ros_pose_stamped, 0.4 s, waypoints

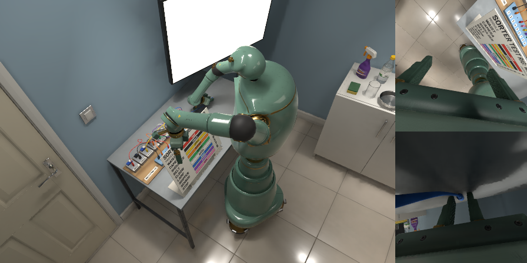R 272 -531 15, -53 -62 -57, 76 -65 0, 24. L 378 288 500, 0 0 -100, 0 -100 0, 110. Base. Camera 190 1005 1487, 9 -64 -77, -100 -3 -10
right_pose: {position: {x: 0.2724, y: -0.5310, z: 0.0151}, orientation: {x: 0.806, y: 0.369, z: -0.419, w: 0.194}}
right_gripper: {position: 0.0240}
left_pose: {position: {x: 0.3780, y: 0.2882, z: 0.4997}, orientation: {x: 1.000, y: 0.000, z: -0.001, w: 0.000}}
left_gripper: {position: 0.1100}
base: {forward: 0.0000, left: 0.0000, turn_left: 0.000}

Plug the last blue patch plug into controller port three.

right_pose: {position: {x: 0.2719, y: -0.5316, z: 0.0118}, orientation: {x: 0.806, y: 0.369, z: -0.420, w: 0.194}}
right_gripper: {position: 0.0000}
left_pose: {position: {x: 0.3783, y: 0.2875, z: 0.4996}, orientation: {x: 1.000, y: 0.000, z: -0.001, w: 0.000}}
